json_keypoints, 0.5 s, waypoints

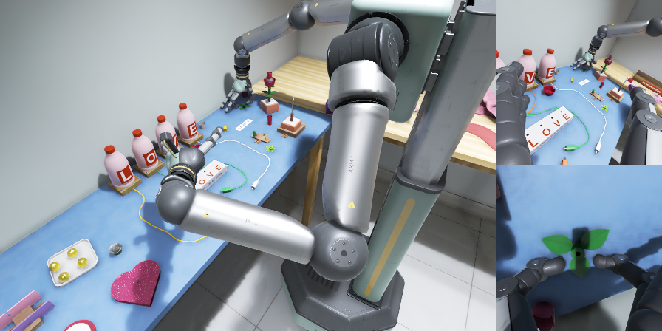R 685 -263 781, 2 6 -100, 48 88 6, 31, tips 0 -25 128, 23 102 130, 0 23 131, -23 102 130. L 441 351 1050, 52 -85 -7, -81 -52 27, 126, tips 0 76 145, 23 -74 147, 0 -74 147, -23 -74 147. Base. Camera -28 801 1492, 42 -63 -65, -85 -52 -4
{"right": {"points": [682.7, -269.8, 900.9, 673.1, -285.2, 779.5, 697.4, -240.4, 782.7], "thumb": [0.0, -25.3, 128.3], "index": [23.0, 101.9, 129.5], "middle": [0.0, 23.5, 131.1], "ring": [-23.0, 101.9, 129.5]}, "left": {"points": [378.5, 453.3, 1058.3, 382.0, 313.3, 1069.7, 500.4, 389.3, 1030.2], "thumb": [0.0, 75.8, 144.9], "index": [23.0, -74.1, 146.5], "middle": [0.0, -74.1, 146.5], "ring": [-23.0, -74.1, 146.5]}, "base": [0.0, 0.0, 0.000]}

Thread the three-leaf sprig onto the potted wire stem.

{"right": {"points": [682.8, -269.0, 899.2, 675.7, -279.4, 778.1, 694.9, -244.0, 780.7], "thumb": [0.0, -20.5, 129.3], "index": [23.0, 101.4, 130.1], "middle": [0.0, 16.2, 131.1], "ring": [-23.0, 101.4, 130.1]}, "left": {"points": [379.1, 453.1, 1058.0, 382.6, 313.1, 1069.3, 501.0, 389.1, 1030.1]}, "base": [-0.1, 0.1, 0.000]}
